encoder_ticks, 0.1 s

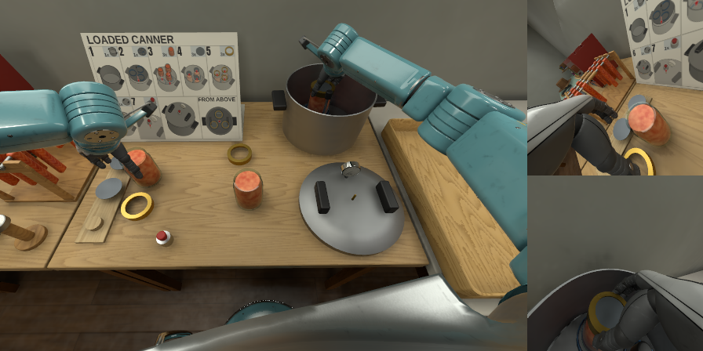R joints 79 31 -67 61 31 -75 99, 716 -332 917, 30 15 -94, 47 -88 1, 69, tips 15 4 124, 24 88 126, 6 88 125. L joints 105 39 -109 110 60 -98 129, 510 248 923, 0 0 -100, -54 -84 0, 84, tips 15 3 124, 24 -96 126, 6 -96 125. Torso joints 278. Base. Camera 150 -15 1321, 55 -12 -82, -21 -98 0
2943,2401,1291,2739,2399,1195,3169,69,15,4,124,24,88,126,6,88,125,3240,2497,809,3305,2736,936,3520,84,15,3,124,24,-96,126,6,-96,125,278,0,0,2048

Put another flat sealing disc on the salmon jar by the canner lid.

2943,2400,1291,2738,2400,1195,3169,54,17,29,122,23,76,126,6,75,123,3220,2542,793,3247,2717,969,3505,84,15,3,124,24,-96,126,6,-95,125,277,0,0,2048
